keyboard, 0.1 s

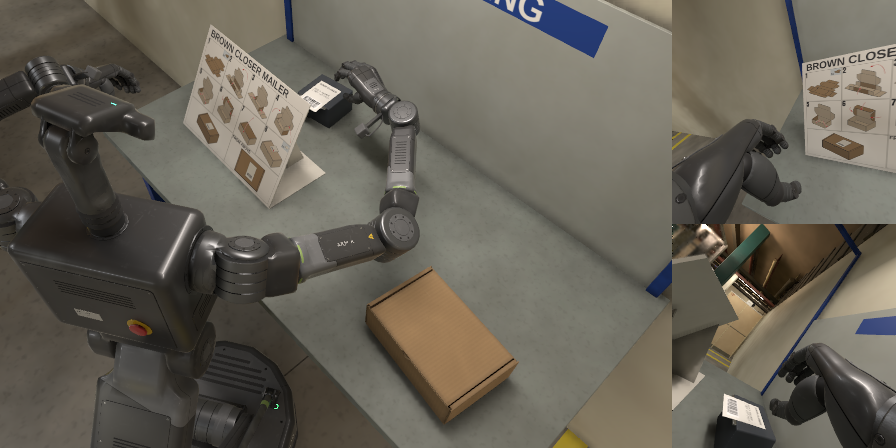R 22 908 1121, -46 61 64, -36 -79 49, 33, tips 15 23 125, 21 71 126, 4 71 125, -12 72 122, -27 74 109. L -517 915 1081, 38 92 9, -18 17 -97, 51, tips 15 -14 125, 21 -79 125, 4 -79 125, -12 -80 122, -27 -81 110. Base. Camera 1107, 0 80 60, 100 0 0

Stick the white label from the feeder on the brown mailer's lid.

R> a1 w1 L> a1 f1 w1 x1
